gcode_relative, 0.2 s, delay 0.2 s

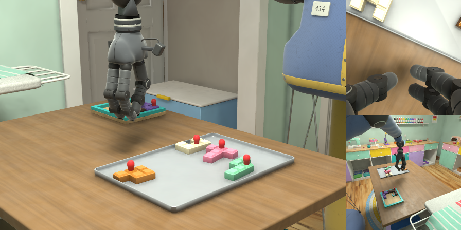R 791 -103 104, -1 -1 -100, 92 38 -2, 16, tips 0 -20 176, 15 19 178, -15 19 178. Camera 1444 832 408, -62 -74 -27, -77 64 -1

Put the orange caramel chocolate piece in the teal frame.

G91 G1 X26.9 Y41.4 Z-9.2 A0.0 B-0.4 C1.2 S16.5
